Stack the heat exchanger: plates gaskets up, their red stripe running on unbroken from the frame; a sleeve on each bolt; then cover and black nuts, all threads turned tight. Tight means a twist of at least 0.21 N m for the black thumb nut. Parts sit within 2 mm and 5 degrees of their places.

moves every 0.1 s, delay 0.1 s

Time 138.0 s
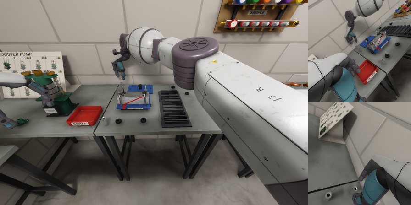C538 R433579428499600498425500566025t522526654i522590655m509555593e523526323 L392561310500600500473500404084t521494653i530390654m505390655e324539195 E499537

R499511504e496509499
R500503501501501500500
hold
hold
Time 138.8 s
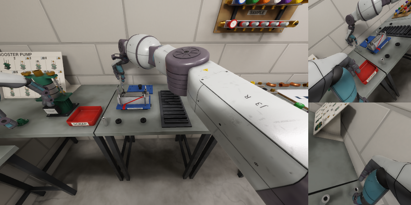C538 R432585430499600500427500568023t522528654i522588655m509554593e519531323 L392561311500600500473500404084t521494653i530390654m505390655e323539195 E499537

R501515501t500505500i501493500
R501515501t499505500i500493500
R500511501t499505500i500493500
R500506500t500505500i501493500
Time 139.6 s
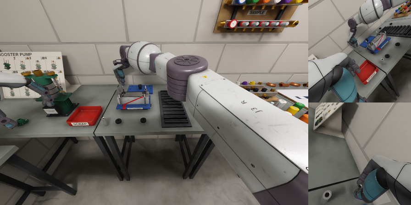C538 R432592430499600500427500568005t521538654i524573656m509554593e519536323 L392561311500600500473500404084t521494653i530390654m505390655e323539195 E499537

Rt501509497i501491496m500499496
Rt501511497i501490497
Rm500500496
Rm500500496
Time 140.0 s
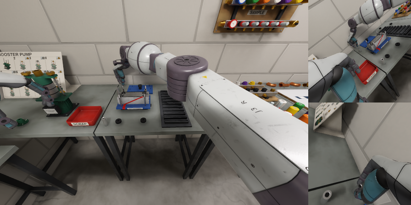C538 R432592430499600500427500568003t521539653i524572655m509554589e519536323 L392561310500600500473500404084t521494653i530390654m505390655e323539195 E499537

R500498500t501509498i502490497m500500496
R501492498500499499500
R502484495500497499500m500500496
R505476485500493500500
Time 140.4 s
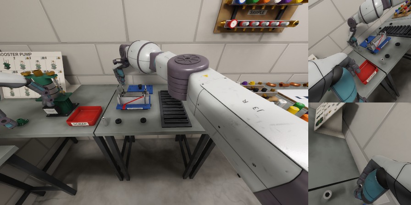C538 R432590430500600500426500567003t521539653i524572655m509554585e520536323 L392561310500600500473500404084t521494653i530390654m505390655e323539195 E499537

R510472474500488500500m500500496
R514471466500484500500e550481505
R515473461500482501500m500501498e549483504
R515474458499481501500e545488502
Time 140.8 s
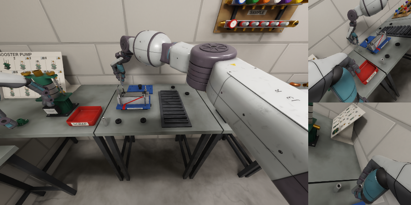C538 R436578418501600501415500552004t521539653i525572655m509554580e536529325 L392561311500600500473500404084t521494653i530390654m505390655e323539194 E499537

R515475458498480500500m500502499e539494499
R515475458498480500500e532494499
R515475459498481500500e528493498
R515475460499482500500e525494498
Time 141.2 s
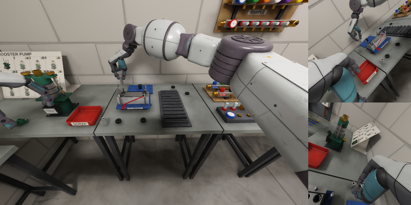C538 R443567400500600501403500526005t521539653i525572655m509556579e554524325 L392561310500600500473500404084t521494653i530390654m505390655e323539194 E499537

R513478463499483500500e520496498
R510483472498486500500
R506489482498490500500
R503496491
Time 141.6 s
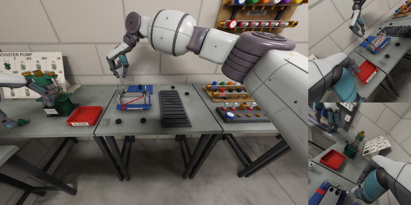C538 R448559386500600501400500502005t521539653i525572655m509556579e565522324 L392561311500600500473500404084t521494653i530390654m505390655e323539195 E499537

hold
hold
R500500500
R500501500
R500505500499500501500
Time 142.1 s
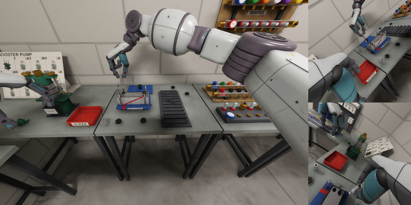C538 R448558385500600500400500501005t521539653i525572655m509556579e565522324 L392561311500600500473500404084t521494653i530390654m505390655e323539195 E499537

R499510499499500502500
R500513500
R500512500
R500511500
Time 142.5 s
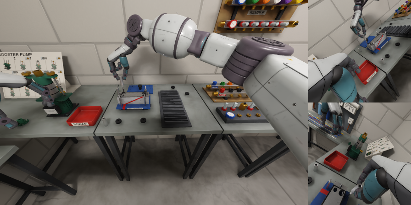C538 R448563385498600499400498501005t521539653i525572655m509556579e566526324 L392561311500600500473500404084t521494653i530390654m505390655e323539195 E499537

R499513499e502504500
R500519500e502508501
R500525500e503512501
R500529500e503514501
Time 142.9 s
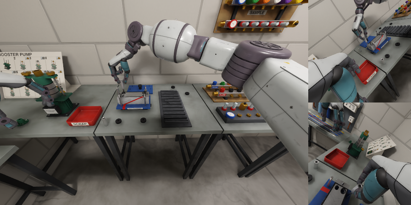C538 R448569384498600499400498501005t521539653i525572655m509556579e567529325 L392561310500600500473500404084t521494653i530390654m505390655e323539195 E499537

R500528500e502514501
R500525500e501513501
R500520500e502510500
R500511500
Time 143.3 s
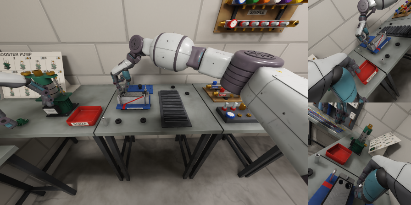C538 R448580384498600499400498501005t521539653i525572655m509556579e568534325 L392561310500600500473500404084t521494653i530390654m505390655e323539195 E499537

hold
hold
hold
Rt502507498i501493498
